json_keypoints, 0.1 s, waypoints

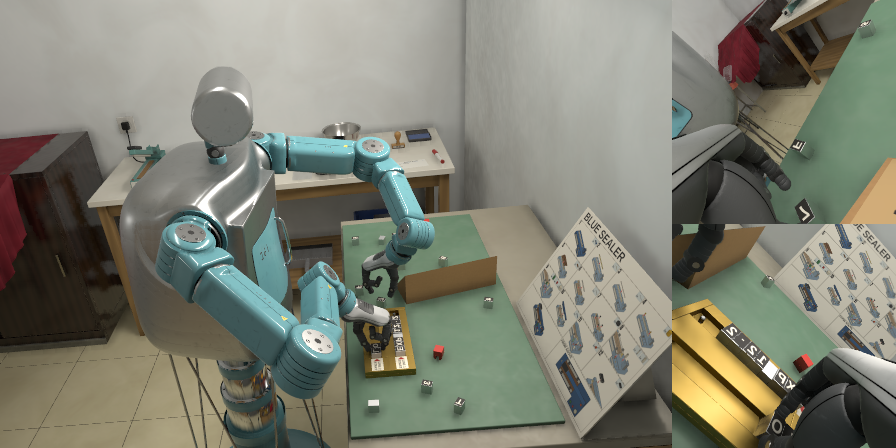R 367 -85 45, 2 -2 -100, 99 12 2, 7, tips 16 31 124, 16 62 125, 7 44 63. L 366 106 59, 0 0 -100, 95 -30 0, 23, tips 15 -20 124, 15 -73 125, 7 -43 74. Base. Camera 498 -1062 912, -17 86 -48, 99 14 -10
{"right": {"points": [365.0, -82.9, 165.0, 353.8, -86.6, 44.8, 380.9, -83.2, 45.3], "thumb": [15.9, 30.9, 123.8], "index": [16.1, 62.1, 125.0], "middle": [6.9, 44.4, 62.7]}, "left": {"points": [365.9, 106.4, 179.0, 386.5, 100.0, 59.0, 345.8, 112.8, 58.9], "thumb": [15.0, -20.4, 124.0], "index": [15.4, -72.7, 125.2], "middle": [6.6, -43.4, 74.1]}, "base": [0.0, 0.0, 0.000]}

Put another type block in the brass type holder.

{"right": {"points": [367.5, -84.0, 165.3, 354.7, -88.0, 45.3, 380.5, -84.8, 45.3], "thumb": [15.9, 29.8, 123.8], "index": [16.0, 63.2, 125.0], "middle": [6.9, 43.9, 63.4]}, "left": {"points": [366.2, 104.5, 157.0, 379.4, 100.1, 37.0, 353.4, 108.8, 37.0], "thumb": [15.0, -31.8, 124.0], "index": [15.4, -61.3, 125.2], "middle": [6.6, -43.7, 73.6]}, "base": [0.4, -0.8, 0.000]}
